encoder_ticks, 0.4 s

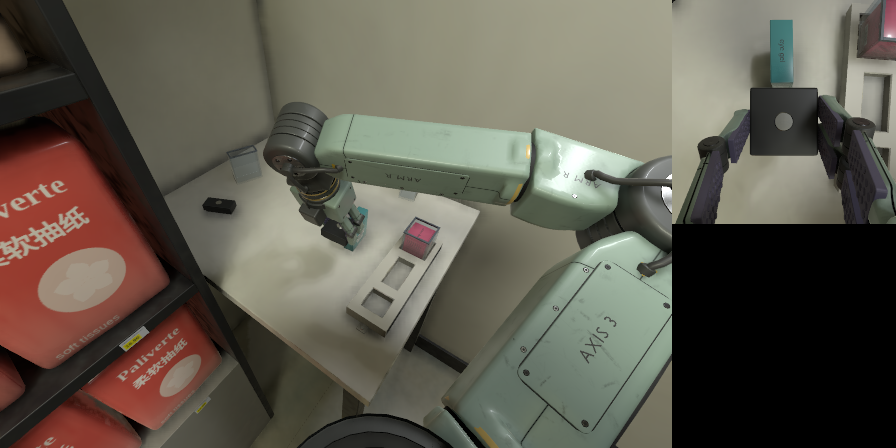R joints 39 109 -77 129 -91 94 104, 632 149 119, 40 -9 -91, -24 -97 0, 56. Torso joints 619. Base. Head 18 45. Camera 234 25 531, 68 22 -70, 31 -95 0
2497,3284,1177,3512,1018,3121,3235,56,619,0,0,2048,2255,2555

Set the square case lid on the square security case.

2667,3258,1217,3500,1014,3114,3089,51,618,0,0,2048,2256,2554
